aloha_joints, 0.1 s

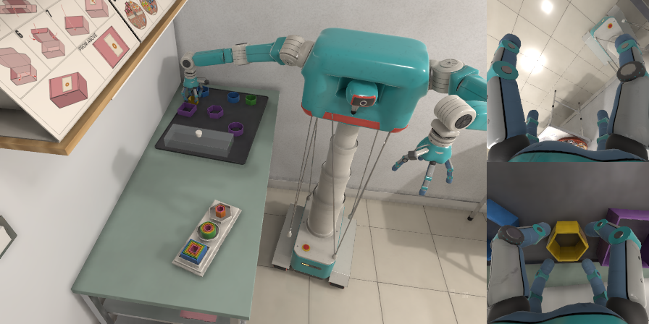R joints -39 56 48 39 70 -77 -39, -109 -818 893, 1 1 -100, 74 -68 0, 59, tips 0 -36 123, 36 0 123, 0 36 123, -36 0 123. L joints 87 54 -60 94 -81 104 -31, 473 213 1223, 0 0 -100, 0 -100 0, 126, tips 0 73 123, 73 0 123, 0 -73 123, -73 0 123. Torso joints 580. Base. Camera 1292 -54 1929, -68 -23 -69, -33 94 1
[1.515, 0.947, -1.046, 1.633, -1.416, 1.810, -0.537, 1.00, 0.000, 0.073, 0.123, 0.073, 0.000, 0.123, 0.000, -0.073, 0.123, -0.073, 0.000, 0.123, -0.681, 0.975, 0.842, 0.689, 1.223, -1.345, -0.689, 0.46, 0.000, -0.036, 0.123, 0.036, 0.000, 0.123, 0.000, 0.036, 0.123, -0.036, 0.000, 0.123, 0.580, 0.000, 0.000, 0.000]

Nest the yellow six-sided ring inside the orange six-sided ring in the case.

[1.515, 0.947, -1.046, 1.633, -1.416, 1.810, -0.537, 1.00, 0.000, 0.073, 0.123, 0.073, 0.000, 0.123, 0.000, -0.073, 0.123, -0.073, 0.000, 0.123, -0.653, 0.973, 0.828, 0.652, 1.213, -1.324, -0.709, 0.47, 0.000, -0.036, 0.123, 0.036, 0.000, 0.124, 0.000, 0.036, 0.123, -0.036, 0.000, 0.123, 0.580, 0.000, 0.000, 0.001]
